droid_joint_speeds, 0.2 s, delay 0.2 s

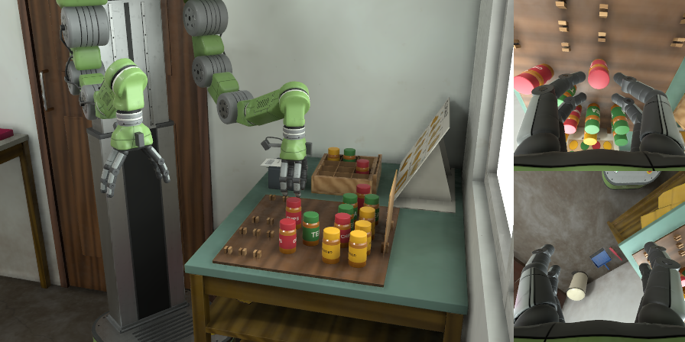R joints 9 -25 89 53 111 159 11, 462 -261 1021, 0 0 -100, 0 100 0, 126, tips 18 -74 147, 18 74 147, -18 74 147, -18 -74 147. L joints -4 10 35 66 123 144 73, 551 167 927, 0 0 -100, -60 80 0, 40, tips 18 28 147, 18 -28 147, -18 -28 147, -18 28 146. Torso joints 777. Base. Camera 1670 -800 1502, -75 57 -33, 60 80 -2

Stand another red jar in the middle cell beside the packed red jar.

[0.00, 0.00, 0.00, 0.00, 0.00, 0.00, 0.00, 0.00, 0.000, 0.000, 0.000, 0.000, 0.000, 0.000, 0.000, 0.000, 0.000, 0.000, 0.000, 0.000, 0.01, 0.07, -0.27, 0.02, 0.25, -0.35, 0.25, 0.74, 0.001, -0.030, 0.000, 0.000, 0.032, 0.000, 0.000, 0.028, 0.000, 0.000, -0.026, 0.000, 0.000, 0.000, 0.000, 0.00]
